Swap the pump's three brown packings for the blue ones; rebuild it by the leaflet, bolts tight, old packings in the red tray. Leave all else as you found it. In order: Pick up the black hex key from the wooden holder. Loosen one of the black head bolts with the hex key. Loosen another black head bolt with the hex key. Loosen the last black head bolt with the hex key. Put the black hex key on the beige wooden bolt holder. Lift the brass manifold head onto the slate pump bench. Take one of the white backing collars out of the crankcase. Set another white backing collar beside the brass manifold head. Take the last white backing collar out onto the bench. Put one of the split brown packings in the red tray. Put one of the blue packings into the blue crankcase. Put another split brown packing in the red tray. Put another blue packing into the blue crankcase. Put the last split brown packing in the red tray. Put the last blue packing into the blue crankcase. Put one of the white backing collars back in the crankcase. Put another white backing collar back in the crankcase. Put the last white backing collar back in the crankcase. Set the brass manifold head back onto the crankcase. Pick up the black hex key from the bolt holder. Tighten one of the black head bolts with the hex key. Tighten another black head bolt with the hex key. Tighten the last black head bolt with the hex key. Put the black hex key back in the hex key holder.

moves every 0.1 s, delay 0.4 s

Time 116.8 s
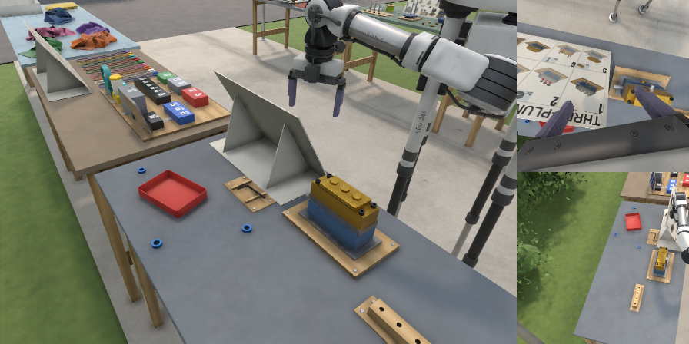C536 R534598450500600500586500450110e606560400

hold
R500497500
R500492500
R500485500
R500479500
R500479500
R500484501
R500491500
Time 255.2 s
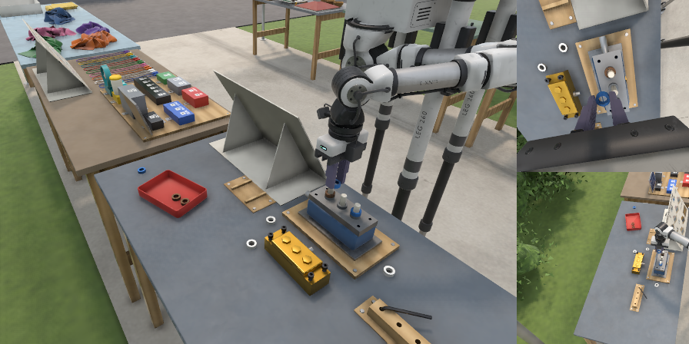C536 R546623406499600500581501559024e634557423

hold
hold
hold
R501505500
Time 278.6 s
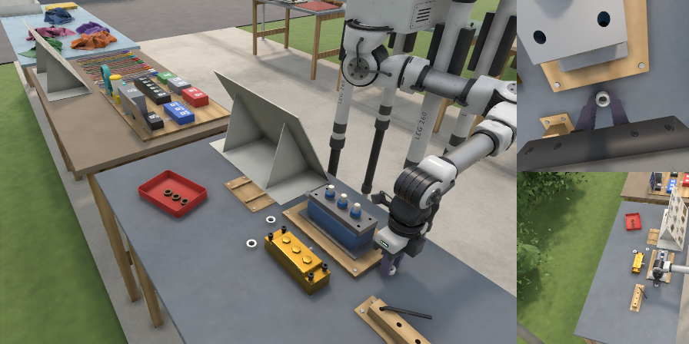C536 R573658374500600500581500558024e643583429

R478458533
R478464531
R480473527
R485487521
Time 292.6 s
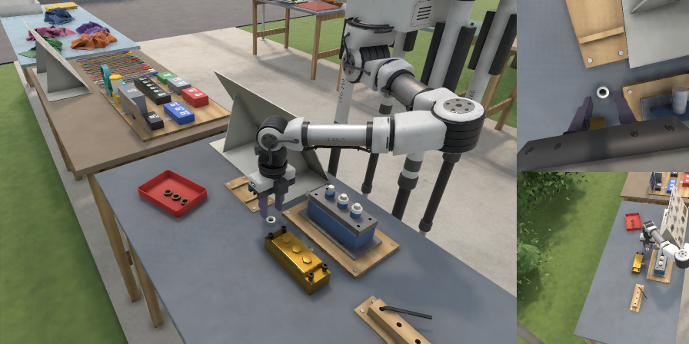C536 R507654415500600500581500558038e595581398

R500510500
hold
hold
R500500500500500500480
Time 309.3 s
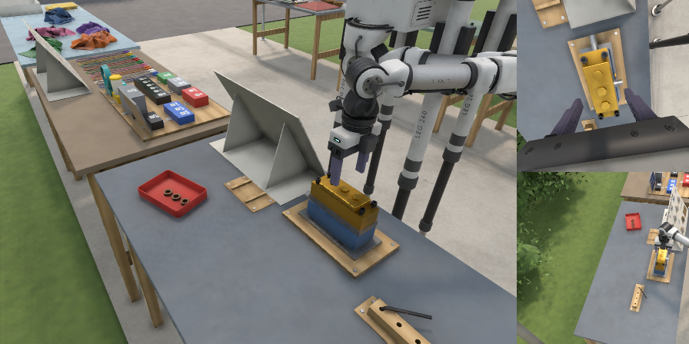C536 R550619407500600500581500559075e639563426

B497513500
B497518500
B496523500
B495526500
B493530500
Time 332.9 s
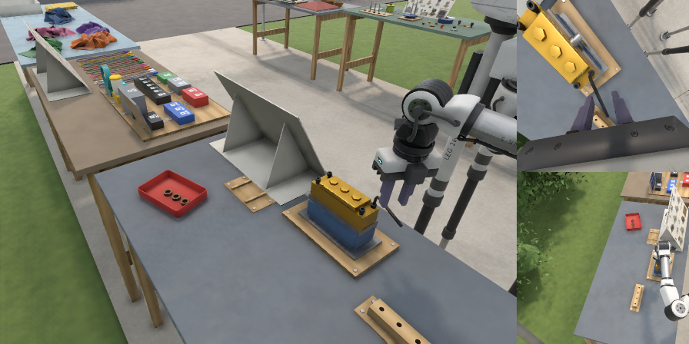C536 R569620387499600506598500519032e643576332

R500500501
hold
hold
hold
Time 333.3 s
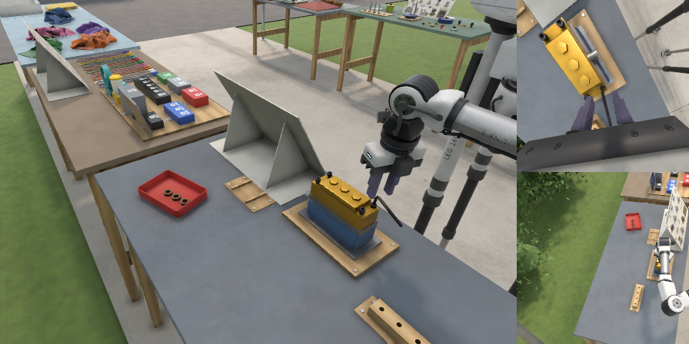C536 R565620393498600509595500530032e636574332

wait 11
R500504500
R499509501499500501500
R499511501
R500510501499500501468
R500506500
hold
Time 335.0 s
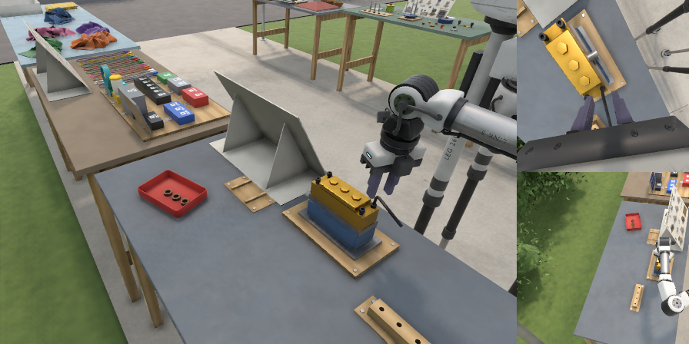C536 R565621394497600509596500530032e636574332

hold
hold
hold
hold
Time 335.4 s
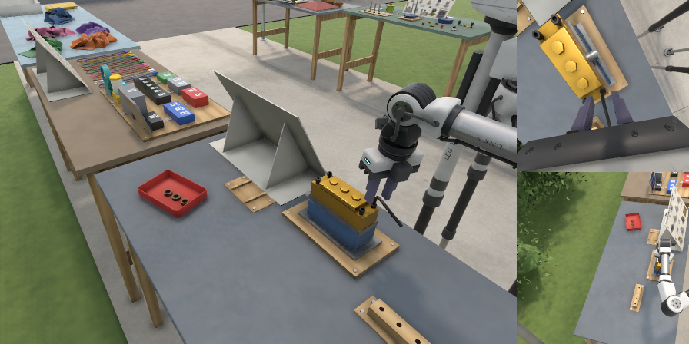C536 R565625394496600508595501530032e636575332

hold
R500500500499500500500
R500500500497500499500
R500499500495500498500
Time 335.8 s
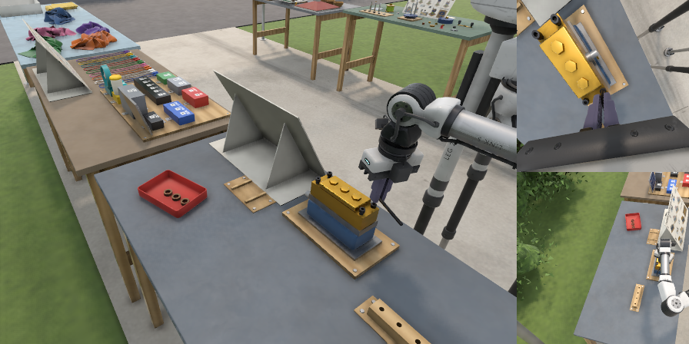C536 R565625394496600508595501530006e636575332

R500498501495500497500
R500497501495500498500
R500492501
R499487501498498499500
R495485504500489499500
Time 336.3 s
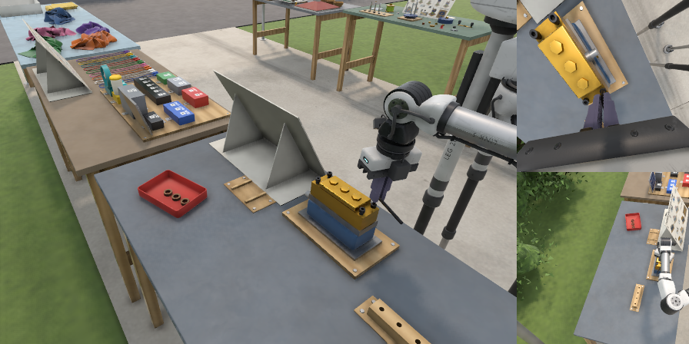C536 R565624394498600504596501530005e634573333

R491487508500478500500
R485492513500465500500e483484509
R482496516500457500500e475491509
R480498518500453500500e472496509
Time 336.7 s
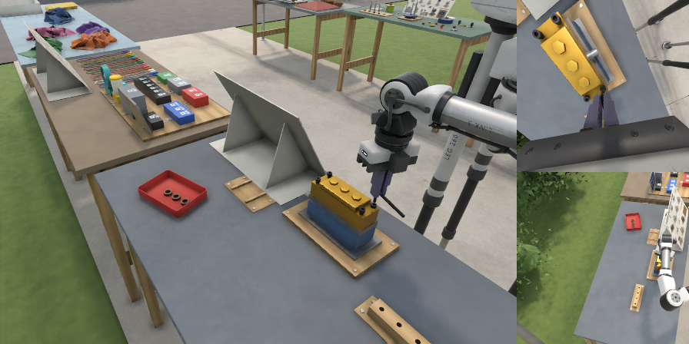C536 R564621394500600500595500532005e632569334

R480499518499452501500e472498509
R480499518499451501500e470504509
R480498519500451501500e472501510
R480498518501451500500e472504510
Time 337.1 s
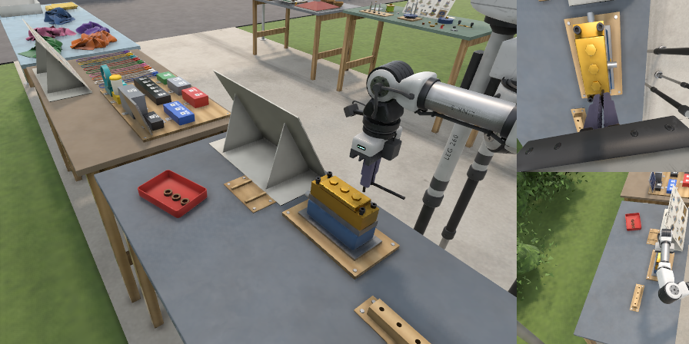C536 R558618400500600500568500573005e625563338

R480498518500451500500e474498512
R480499518500451500500e473503512
R480498518499452500500e475499514
R481498517500453500500e477499514
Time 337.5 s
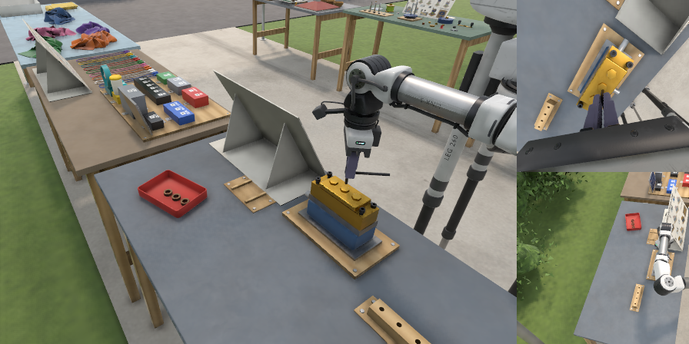C536 R550617407500600500506500600005e613564341

R482498516500457501500e479501513
R486499513500466501500e484502510
R491499509500477500500
R495499504500488500500
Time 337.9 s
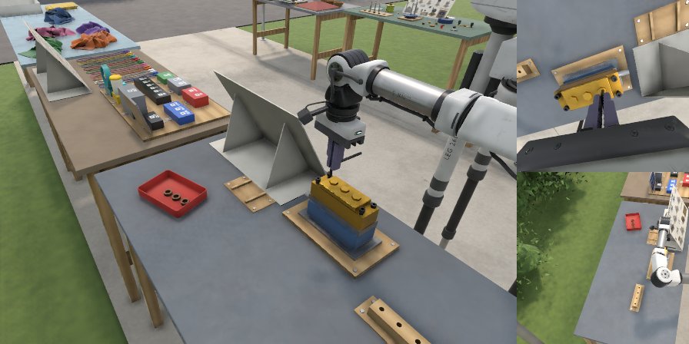C536 R542616414500600500442500582005e602564346

hold
R500500500500499500500
hold
hold
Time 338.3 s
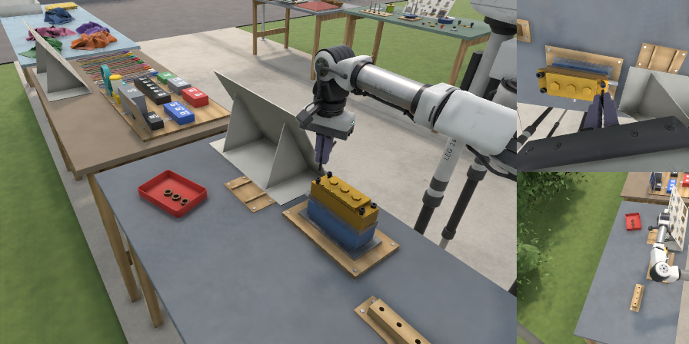C536 R537616419500600500414500550005e596564351

R501501500500507500500
R501503499500514500500
R500505499500524500500
R500506498500533500500
R500506498500539500500
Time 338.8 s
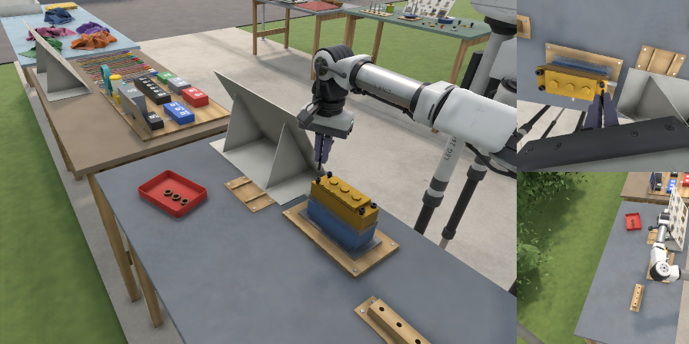C536 R536616419500600500413500549005e595563351

R501507498500541500500
R501507499500540500500
R501506499500537500500
R500504499500528500500e497513498
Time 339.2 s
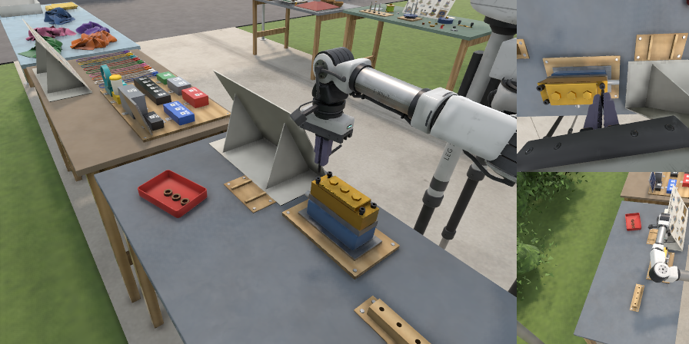C536 R537618419500600500432500573005e595566350

R500503499500519500500
R500503500500510500500
R500503500
hold
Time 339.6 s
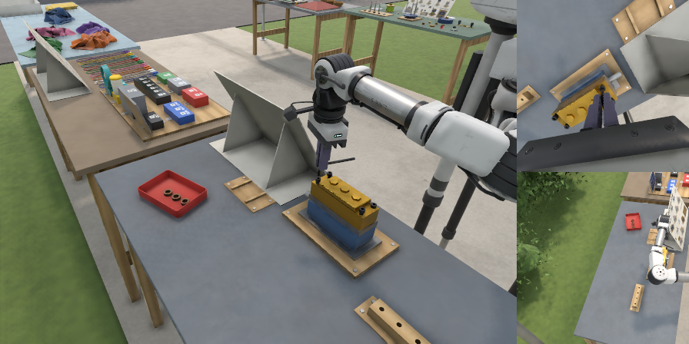C536 R537620418500600500480500598005e594572349

R499501500
hold
R499501500
R500502500
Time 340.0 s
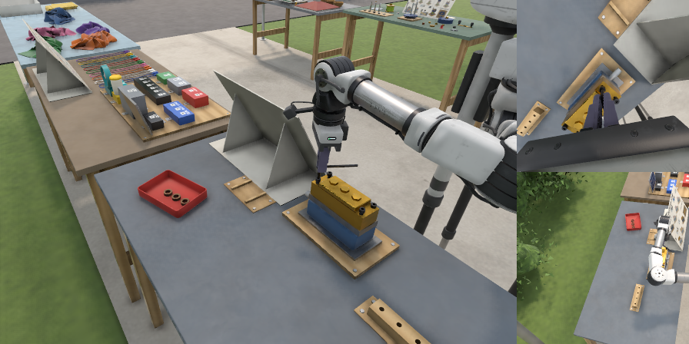C536 R537622418500600500498500600005e593575349

R500504500
hold
hold
hold
hold
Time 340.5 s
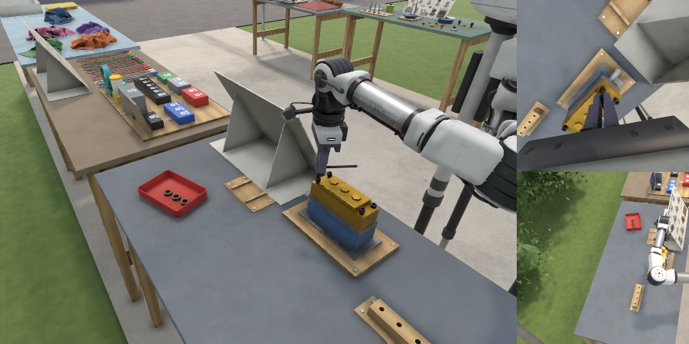C536 R537622418500600500498500600005e593575349

hold
R500500500500500500511
hold
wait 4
R497500500502500501500
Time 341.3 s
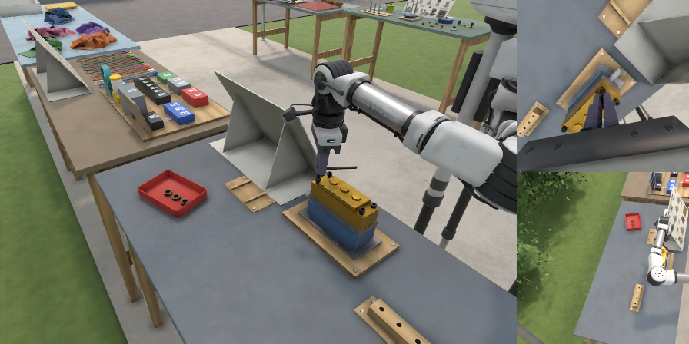C536 R537623418500600499498501600005e593576349

R490501500505500504500
R484502501509500506484
R481503502511500507500
R486502508512500508500
R494501516513500509500
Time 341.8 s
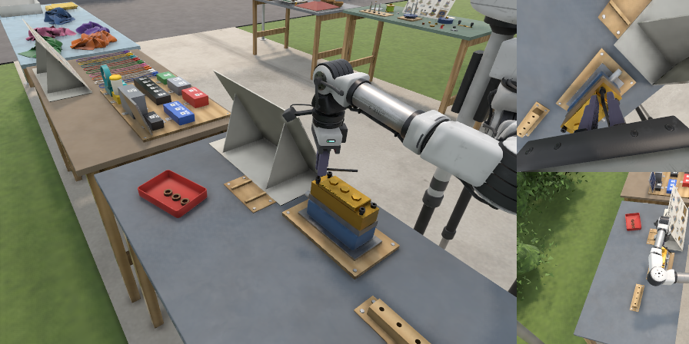C536 R536623418499600500498500600016e593576348

R506500520510500508500
R519500518
R528500510499497499500
R531500498495492494500
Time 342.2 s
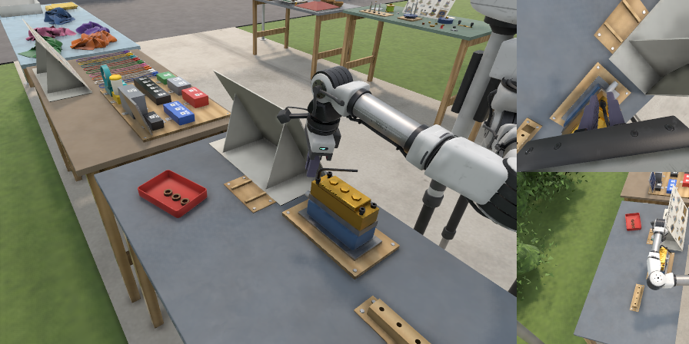C536 R530624419490599514498486599014e595582345

R527500484493487491500
R519500472493486490500e513487495
R504500466494485492500e511491496
R486500465495485494500e505495498
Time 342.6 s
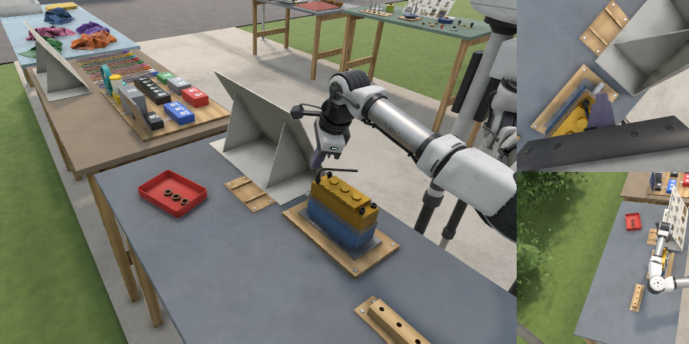C536 R536624426484596522498478597000e599585343

R471500475500485497500
R462501493505486501500
R465501514510486505500
R476500531512486506500
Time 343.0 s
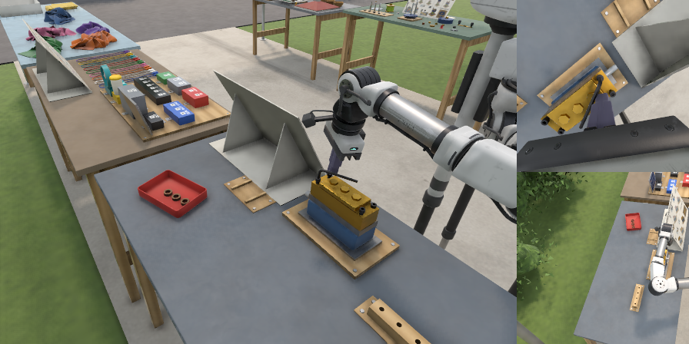C536 R544624417492599511478488597000e604580341

R496500538510488505500
R517500536506494503500
R532500521500498500500
R539500501495500496500
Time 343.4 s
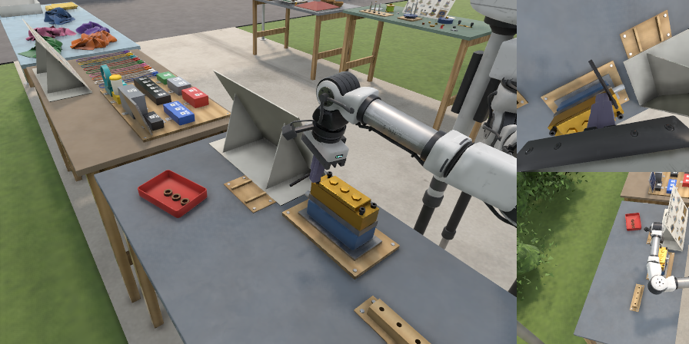C536 R531624412490598514459483589000e600581342

R533500481491500493500
R519500466489500492500
R498500462491500494500e508496496
R478501467e499502500
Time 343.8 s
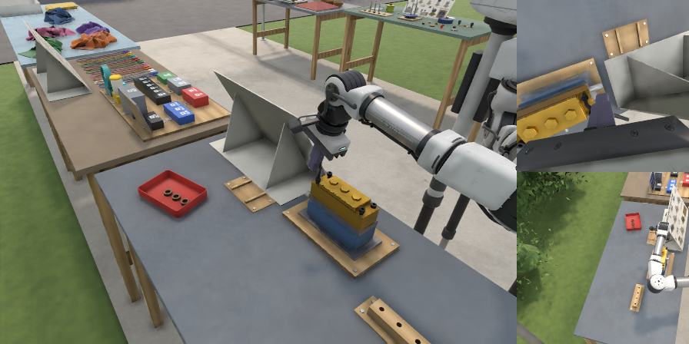C536 R535624425484596522450473583000e599582343

R466501484502501501500
R461501505507500505500
R470500524510500507500
R486500537510500508500
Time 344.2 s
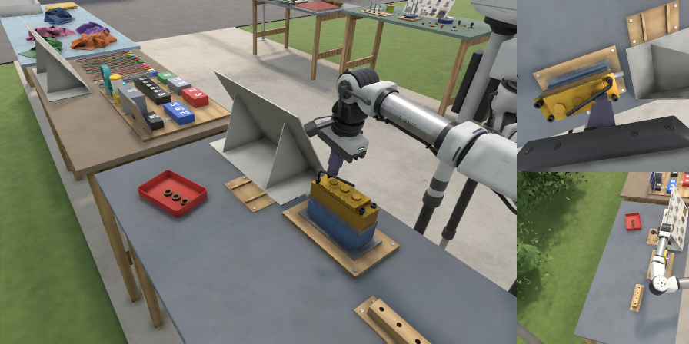C536 R543624414493599509448489585000e604577341

R507500537507500506500
R527500529503500502500
R537500510497500498500
R538500490492500494500
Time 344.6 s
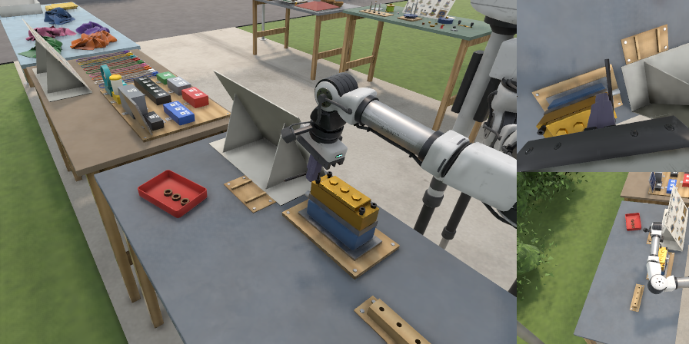C536 R529624414489598516449480584000e600582343

R526500473490500492500e514489494
R508500462490500492500
R487501464
R470501475499500499500
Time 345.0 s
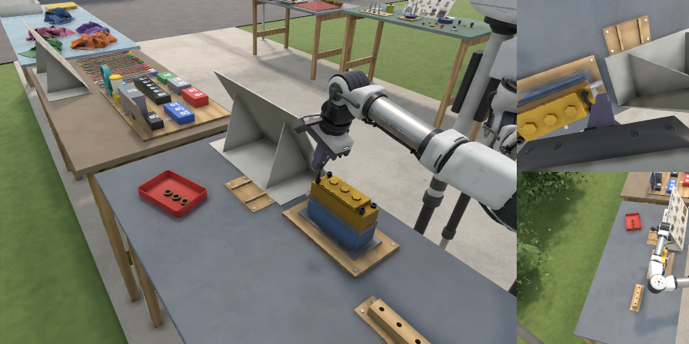C536 R537624425485597520450475583000e600582343

R463500494504500503500
R464500515509500507500
R478501531510500508500
R498500539509500507500
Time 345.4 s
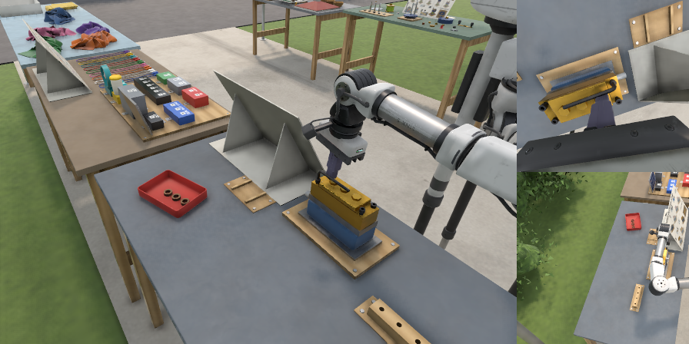C536 R541624413494599509449489585000e604578341

R518500534
R534500520499500500500e505499497
R538500500494500496500e510493495
R533500479491500493500
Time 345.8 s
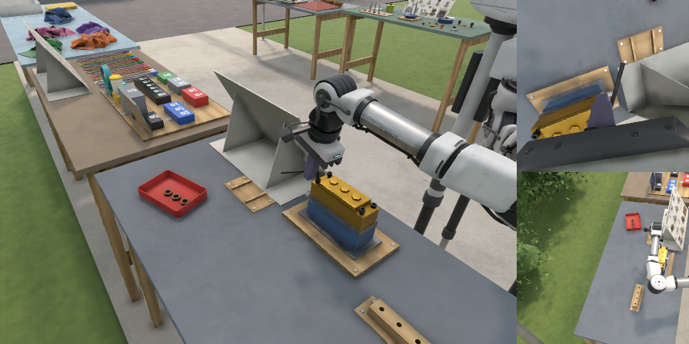C536 R528625416487597518450478584000e599582343

R517500466490500492500
R497500461492500493500
R477500469496500497500
R464501485502500501500
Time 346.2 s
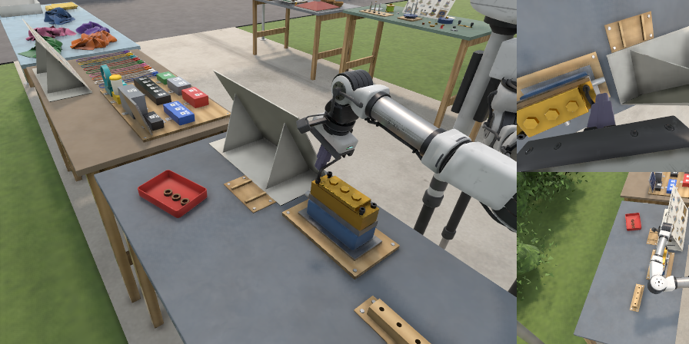C536 R539625425486597519450477584000e600582342

R462501507507500505500
R470501525510500508500
R489500536510500508500
R510500538507500506500
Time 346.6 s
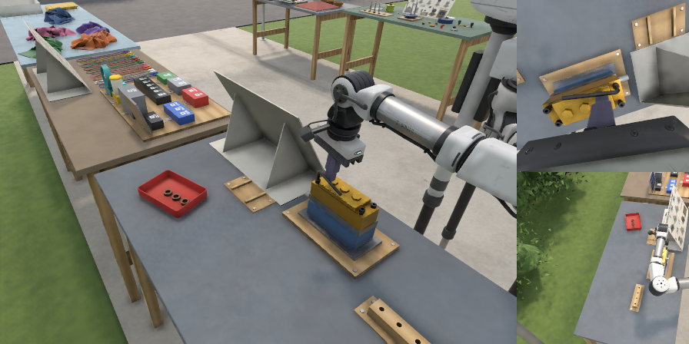C536 R540625411494599508449490585000e604578341

R527500527502500502500
R537500509496500498500e508495496
R536500488492500494500e512491495
R526500471490500492500
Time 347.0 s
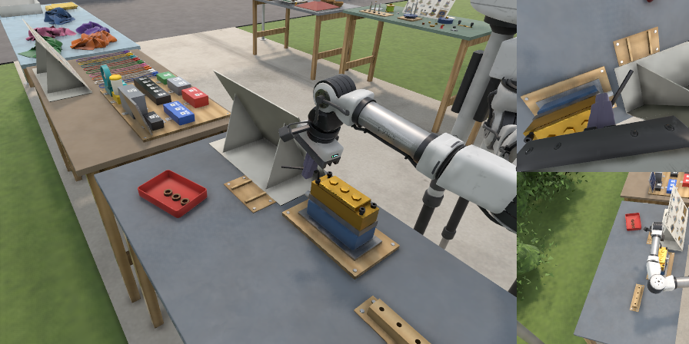C536 R528625418486597520450476583000e599583343

R506500462491500492500
R485500464494500495500
R469501478500500499500
R461501497505500504500
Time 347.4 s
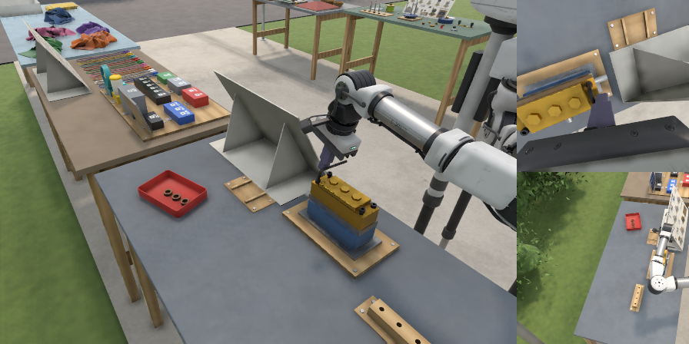C536 R541625424487598517450479584000e601581342

R466500517509500507500
R480500533510500508500
R497500536509500507500
R511500529505500505500
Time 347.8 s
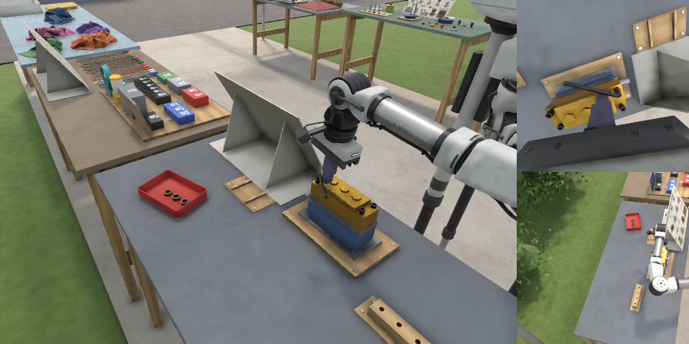C536 R538625411494599509449489585000e603579341

R518500520501499501500
R519500517498500498500
R520500515494500495500e489488509
R524501511491500493500e487484512
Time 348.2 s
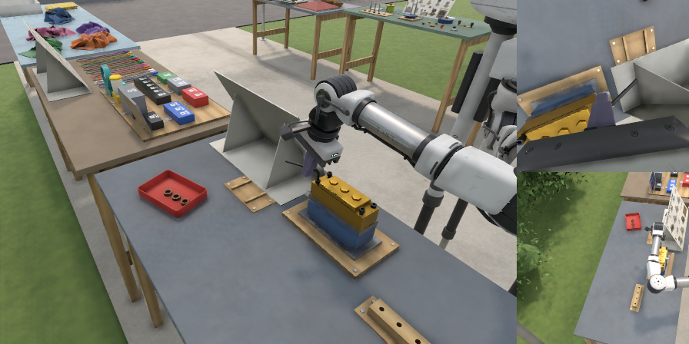C536 R529625421485597521451474583000e598584343

R521501507491500494500e489487510
R512501502e495491506
Re499497502
hold
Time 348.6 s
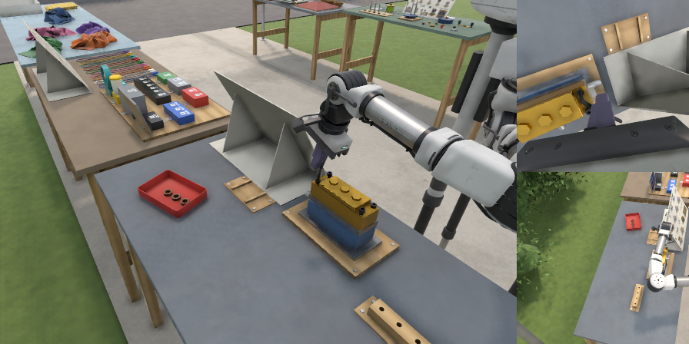C536 R536625428486597519450476583000e597581345

hold
R512500497496500497500
R525501492493500494500
R531501484492500494500
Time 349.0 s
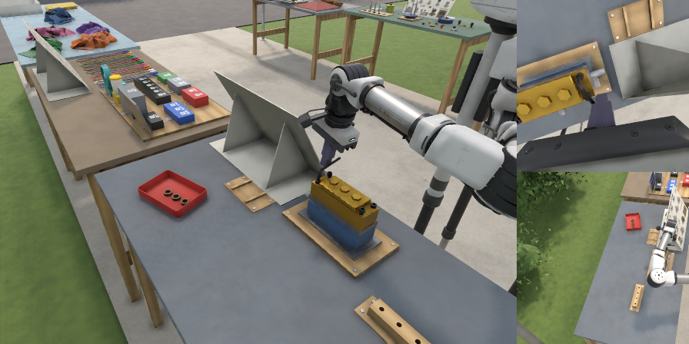C536 R542626430491599511449486585000e594577347

R528501476493500495500
R518500468495500497500
R507500464498500498500
R497500463
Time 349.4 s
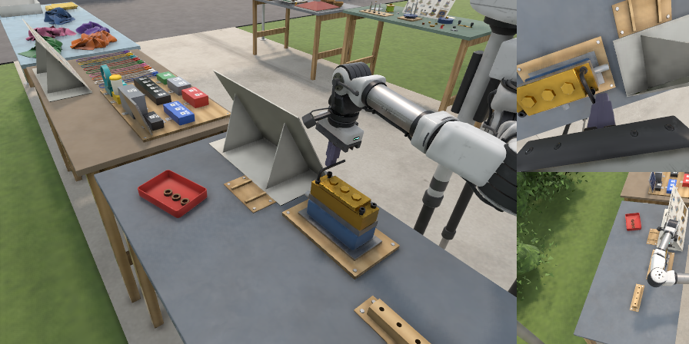C536 R546626428495600507448492585000e595575347

R491501464e519510488
R485501467
R482501470
R479501474
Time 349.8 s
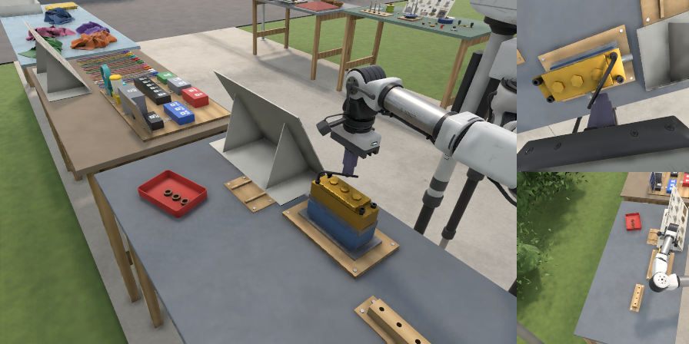C536 R554626417499600500448500586000e604574342

R477501478
R478501484
R481501488
R485501491
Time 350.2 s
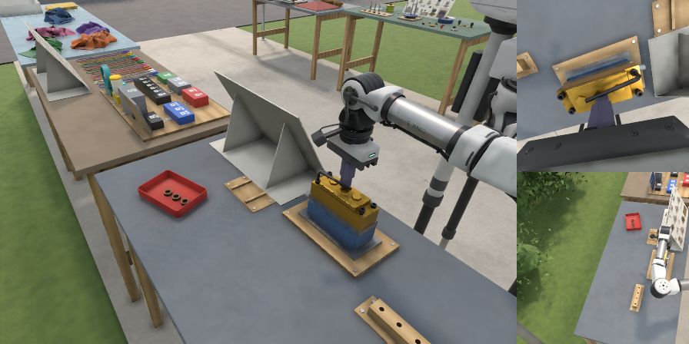C536 R549626407500600501449499586000e609577339

hold
hold
hold
R499501497
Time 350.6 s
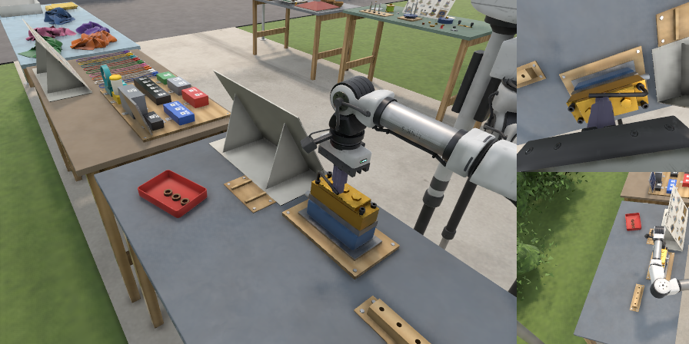C536 R544626402502600501449500586000e608577339

R506500500499499502532
R508491503
R507482506500504502500
R500484508501518503500
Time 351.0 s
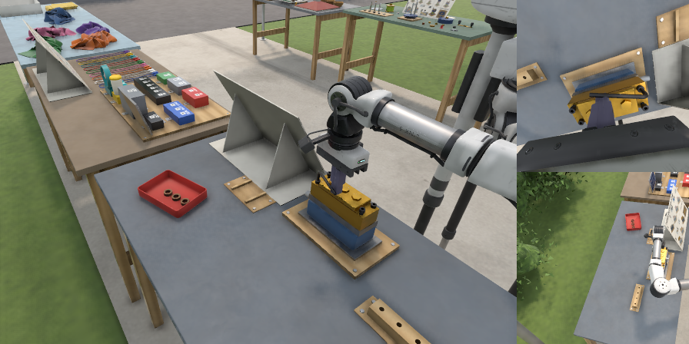C536 R544626402502600501449500586000e607577340

R494493509502533505500e494513500
R490499511502543506500
R490499513502546507500
R490499515502547507500
